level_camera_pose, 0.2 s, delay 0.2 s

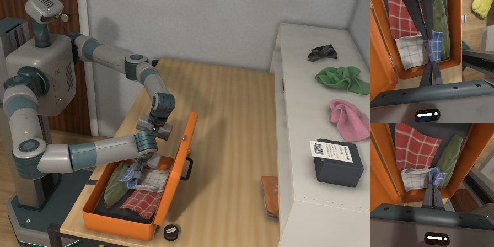R -121 944 1039, -15 86 49, -95 -27 17, 3. L -104 945 1131, -27 96 3, -95 -27 18, 4. Base. Camera 1068, 4 57 82, 100 -6 0
R470736510485586549405473517003 L474736533473596503405473518004 B500500500

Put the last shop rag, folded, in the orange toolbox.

R476740508494588548403483518000 L481741531483599502403483518006
